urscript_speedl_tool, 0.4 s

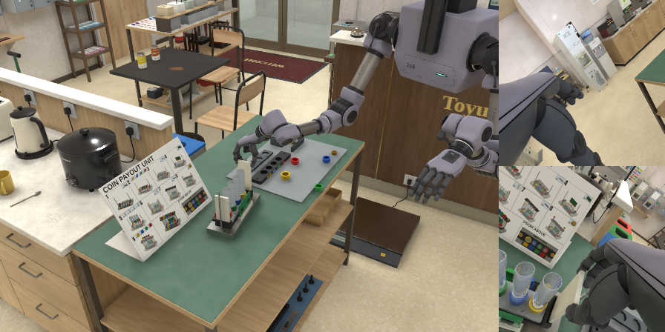R -37 925 1489, -8 99 -8, -87 -3 50, 41, tips 15 18 124, 24 81 126, 5 66 123, -12 43 56, -28 40 51. L 480 749 1023, -29 94 -18, 73 33 60, 96, tips 15 12 123, 26 -105 124, 5 -106 125, -16 -106 122, -40 -102 103. Base. Camera 1116, -1 53 84, 100 3 0

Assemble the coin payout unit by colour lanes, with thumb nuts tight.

speedl(in_tool([-0.003, -0.002, 0.012, 0.00, 0.00, 0.00]), a=5) # right
rq_move(188) # right
set_thumb([0.000, 0.000, 0.000]) # right
set_index([0.000, 0.000, 0.000]) # right
set_middle([0.000, 0.000, 0.000]) # right
set_ring([0.000, 0.000, 0.000]) # right
set_little([0.000, 0.000, 0.000]) # right
speedl(in_tool([0.000, 0.000, 0.000, 0.00, 0.00, 0.00]), a=5) # left
rq_move(0) # left
set_thumb([0.000, 0.000, 0.000]) # left
set_index([0.000, 0.000, 0.000]) # left
set_middle([0.000, 0.000, 0.000]) # left
set_ring([0.000, 0.000, 0.000]) # left
set_little([0.000, 0.000, 0.000]) # left
set_base([0.000, 0.000, 0.000])
